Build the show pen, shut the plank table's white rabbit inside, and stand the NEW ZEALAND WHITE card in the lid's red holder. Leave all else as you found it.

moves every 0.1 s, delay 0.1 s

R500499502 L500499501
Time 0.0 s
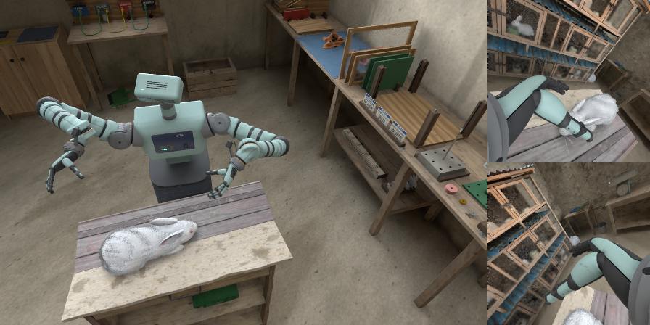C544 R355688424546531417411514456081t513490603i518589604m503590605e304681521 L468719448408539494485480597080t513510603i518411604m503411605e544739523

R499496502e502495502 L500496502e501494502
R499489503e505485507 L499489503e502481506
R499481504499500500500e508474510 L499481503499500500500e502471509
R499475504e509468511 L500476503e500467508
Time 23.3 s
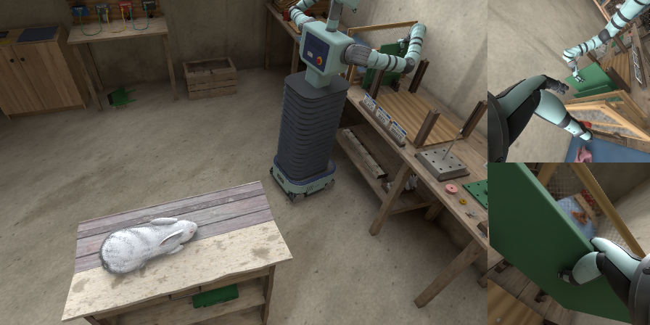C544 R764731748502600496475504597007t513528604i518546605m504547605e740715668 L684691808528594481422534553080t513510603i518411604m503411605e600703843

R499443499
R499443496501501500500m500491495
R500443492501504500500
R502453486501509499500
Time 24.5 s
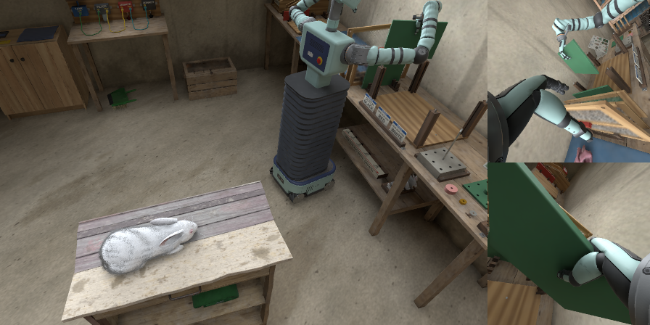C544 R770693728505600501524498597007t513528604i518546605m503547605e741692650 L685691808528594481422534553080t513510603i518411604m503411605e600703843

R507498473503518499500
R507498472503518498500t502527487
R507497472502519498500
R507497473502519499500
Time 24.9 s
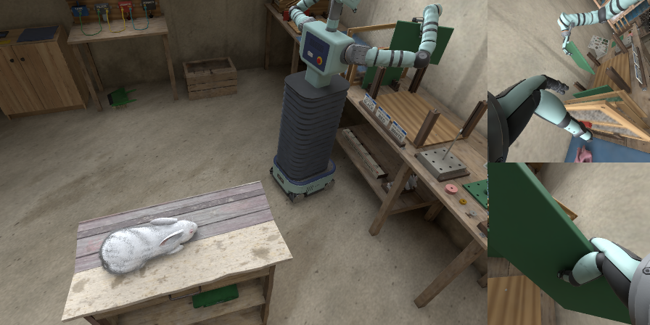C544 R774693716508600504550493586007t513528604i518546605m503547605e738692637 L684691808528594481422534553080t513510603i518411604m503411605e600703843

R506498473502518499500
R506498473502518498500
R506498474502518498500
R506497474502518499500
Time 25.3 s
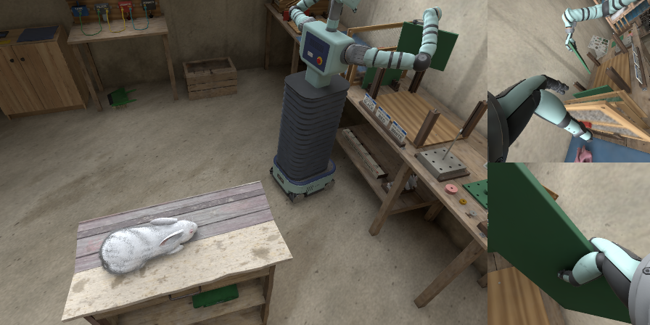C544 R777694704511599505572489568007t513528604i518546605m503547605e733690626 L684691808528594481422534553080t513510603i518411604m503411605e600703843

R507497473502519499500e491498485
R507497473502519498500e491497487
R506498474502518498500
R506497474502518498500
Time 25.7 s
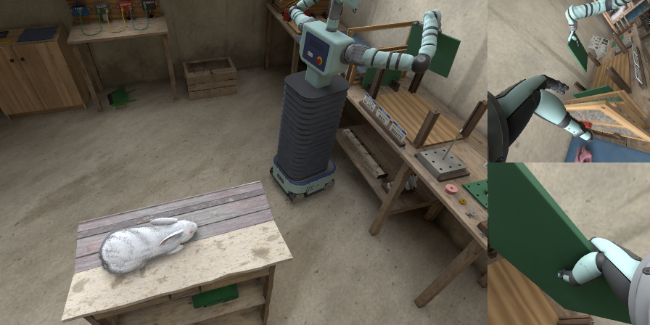C544 R781694692514599504588485545007t513528604i518546605m503547604e728688619 L684691808528594481422534553080t513510603i518411604m503411605e600703843

R506497474501519498500
R506497474500519498500
R506497474500519498500
R506497474500519499500
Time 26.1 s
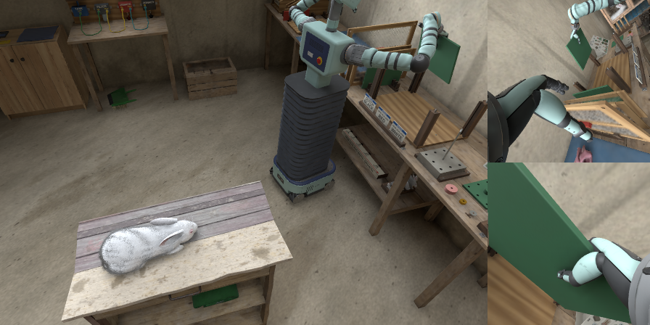C544 R784694681518598502597482518007t513528604i518546605m503547604e723685614 L684691808528594481422534553080t513510603i518411604m503411605e600703843

R507497474500518499500
R507497474499518498500
R506497474499519498500
R506497474499519498500
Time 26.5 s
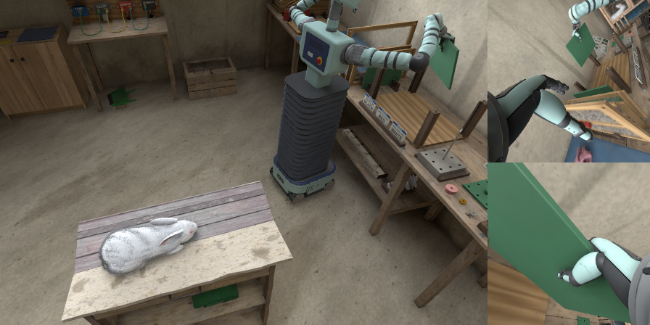C544 R788694669520598497598480490007t513527604i518546605m503547604e721682612 L685691808528594481422534553080t513510603i518411604m503411605e600703843

R506497474498519498500
R507497475498519499500
R507498475499519499500
R506497475499518498500
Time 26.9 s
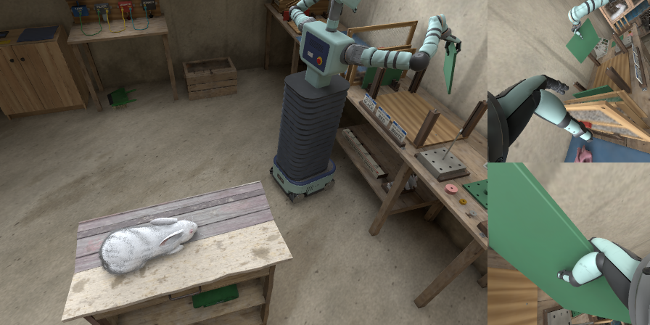C544 R791694657519598489590478462007t513527604i518546605m503547604e721681612 L684691808528594481422534553080t513510603i518411604m503411605e600703843

R506497474499518498500
R507497474499519498500
R507497475499519498500
R507498475498519499500
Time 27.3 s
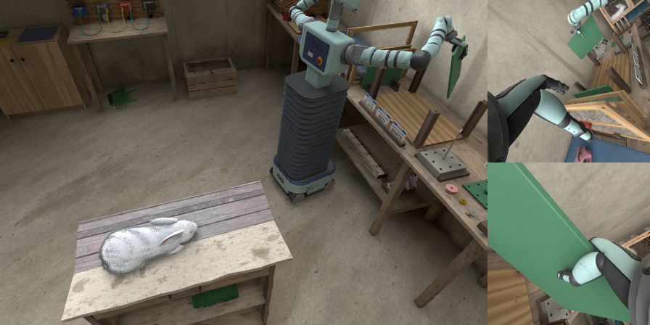C544 R795694645518597484575476439007t513527604i518546605m503547604e722680613 L685691808528594481422534553080t513510603i518411604m503411605e600703843

R507498475498518499500
R507498475499518498500
R506497475499519498500
R506497475499519499500
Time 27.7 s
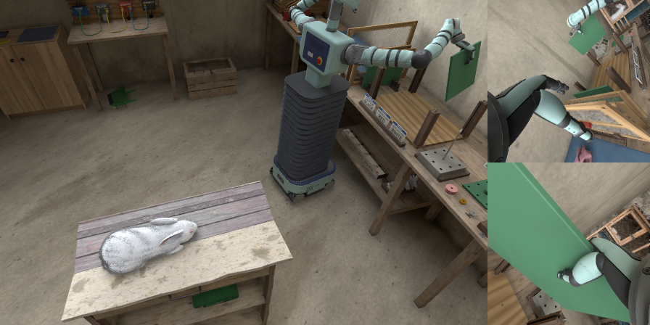C544 R798694634514597478554474420007t513527604i518546605m503546604e724680616 L685691808528594481422534553080t513510603i518411604m503411605e600703843

R507497475499518499500e507494512
R506501479498516499500e505492511
R503506484498512498500
R501511491499507499500
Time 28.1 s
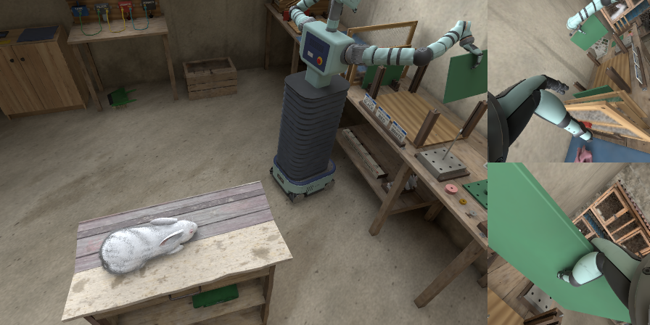C544 R802695622508596474530472409007t513527604i518546605m503546604e727678620 L685691808528594481422534553080t513510603i518411604m503411605e600703843

R500514497
R498510500
R498503501500500499500
R498498501t502528486m501492496
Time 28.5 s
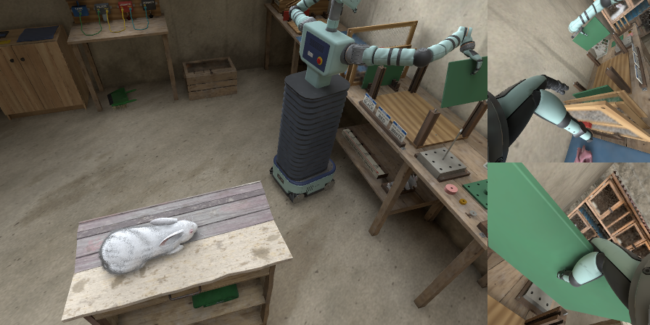C544 R802701620507596472524471407007t513527604i518546605m503546604e727680620 L685691808528594481422534553080t513510603i518411604m503411605e600703843

hold
hold
hold
hold
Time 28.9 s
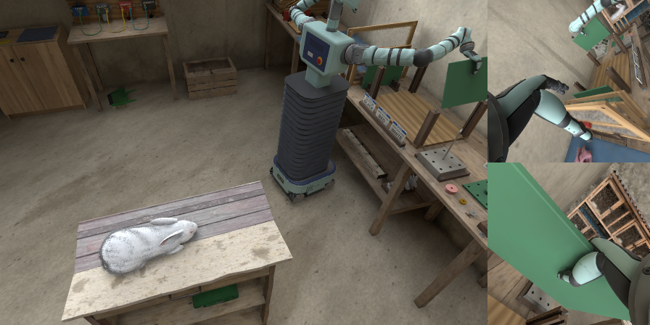C544 R803702620508596473524471407007t513527604i518546605m504547605e727680620 L685691808528594481422534553080t513510603i518411604m503411605e600703843

R496496501
R496496502
hold
hold
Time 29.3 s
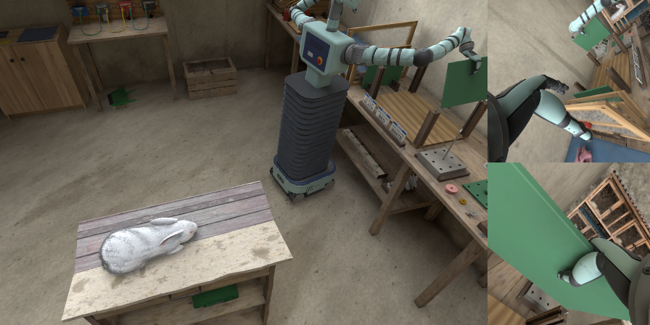C544 R802702620508596473524471407007t513527604i518546605m504547605e727680620 L685691808528594481422534553080t513510603i518411604m503411605e600703843

hold
R498499500500501500500
R497502499501502499500
R496503499502502499500
R497502500502502499500
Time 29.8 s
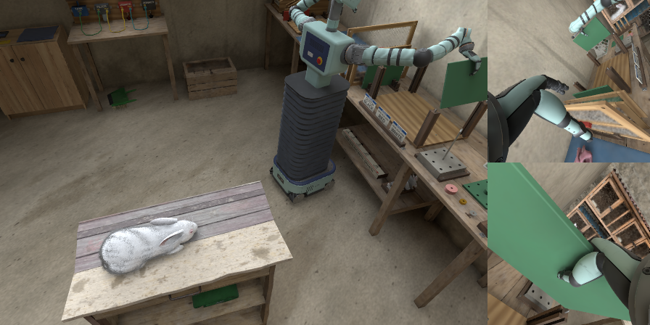C544 R802703620508596473523472407007t513527604i518546605m504547605e727680620 L685691808528594481422534553080t513510603i518411604m503411605e600703843

R497502500
R497502500
R497502500
R497502501500500499500
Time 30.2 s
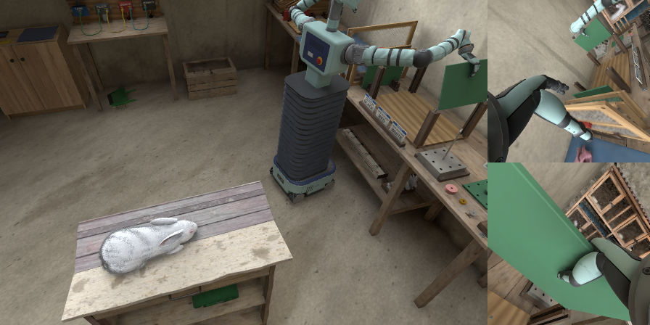C544 R801705620508596475521474406007t513527604i518546605m504547605e727681619 L685691808528594481422534553080t513510603i518411604m503411605e600703843

R497501501
R497499501500501500500
R496498501
R495498501
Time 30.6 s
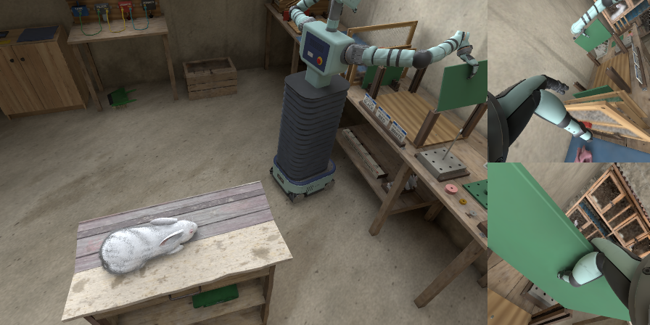C544 R801707620508596475520474406007t513527604i518546605m504547605e726681619 L685691808528594481422534553080t513510603i518411604m503411605e600703843

R498499500499500502500
R501501501499500503500
R501501505499499502500
R499499507500498501500
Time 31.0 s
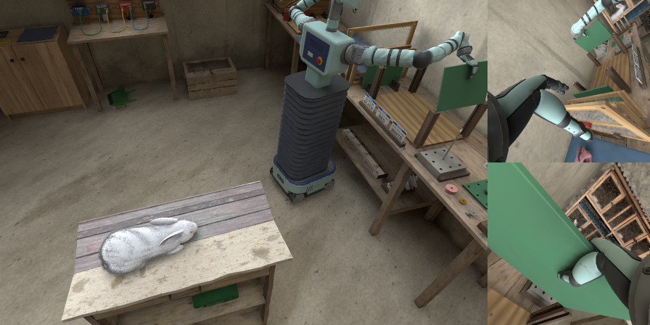C544 R801708620506597475521474406007t513527604i518546605m504547605e727682620 L685691808528594481422534553080t513510603i518411604m503411605e600703843

R502497497506499502500
R504495485512500503500
R504495479514500504500
R504496477515499504500
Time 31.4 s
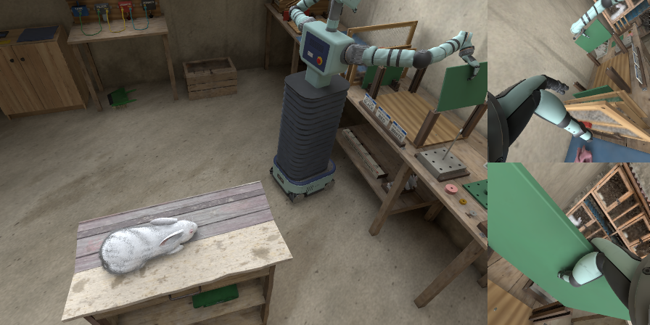C544 R802709619503598482522482404007t513528603i518546605m504547605e727682620 L685691808528594481422534553080t513510603i518411604m503411605e600703843

R504497476515499503500
R504498478513500503500
R502498487508500502500
R499497496503500500500
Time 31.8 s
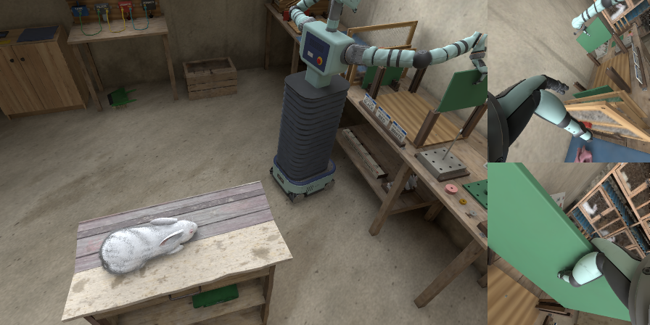C544 R805709609498600503523504403007t513528603i518546605m504547605e728682620 L685691808528594481422534553080t513510603i518411604m503411605e600703843

hold
hold
hold
hold
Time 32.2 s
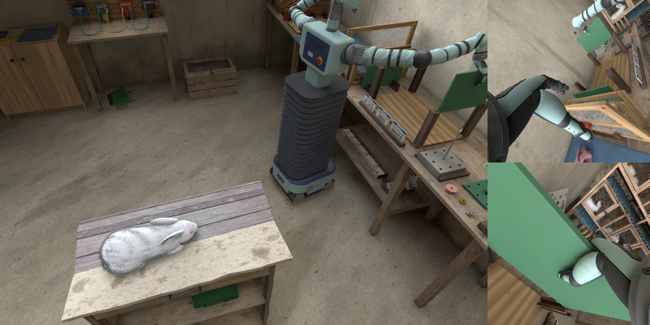C544 R805709608497600506523507403007t513528603i518546605m504547605e728682620 L685691808528594481422534553080t513510603i518411604m503411605e600703843

R498511500
R498527501
R498538500
R499545500
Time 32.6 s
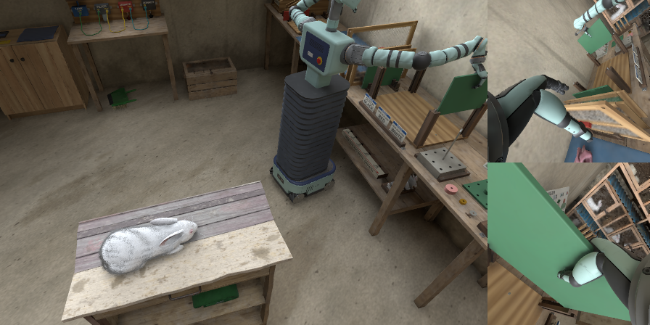C544 R805716608497600506523506403007t513528603i518546605m504547605e727685619 L684691808528594481422534553080t513510603i518411604m503411605e600703843

R499547500
R498547500500500500500
R498547500t504528487i498479489
R498546500
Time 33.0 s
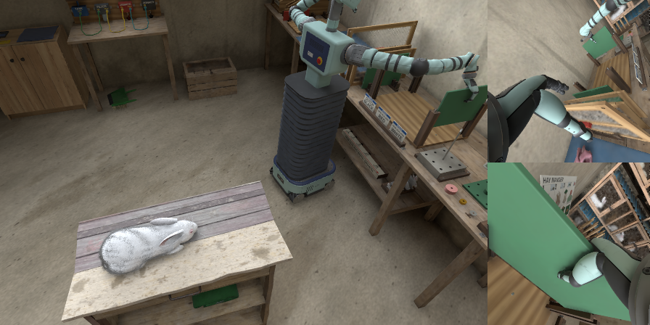C544 R805738608497600506523507403007t513528604i518546605m504547605e726692616 L685691808528594481422534553080t513510603i518411604m503411605e600703843

R499544500
R499540500
R498529500
R498517500
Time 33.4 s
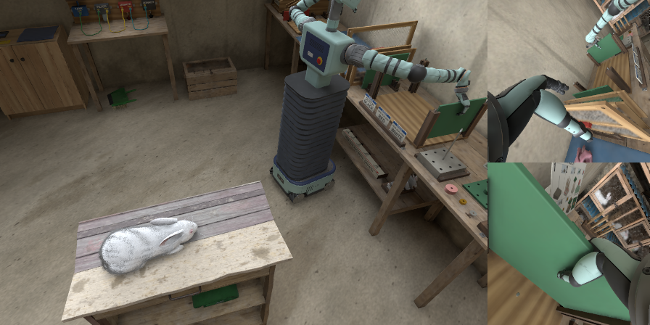C544 R805759608497600506523506403007t513527604i518546605m504547605e727701617 L685691808528594481422534553080t513510603i518411604m503411605e600703843

R499509501
R498506501
R498502500
hold
